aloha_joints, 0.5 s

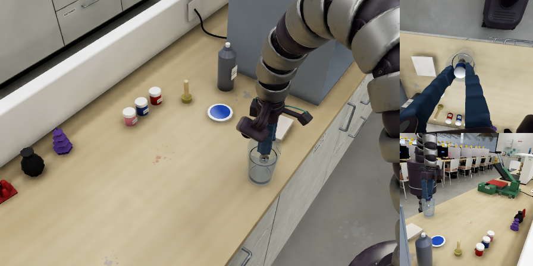R joints 32 15 1 25 -9 11 -41, 468 -306 147, 2 -9 -100, -26 96 -9, 33. Torso joints 296. Camera 152 426 1005, 41 -56 -72, -81 -59 0
[0.554, 0.263, 0.016, 0.428, -0.164, 0.192, -0.708, 0.28, 0.296]

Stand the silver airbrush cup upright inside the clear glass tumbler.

[0.561, 0.295, 0.011, 0.430, -0.176, 0.155, -0.690, 0.26, 0.296]
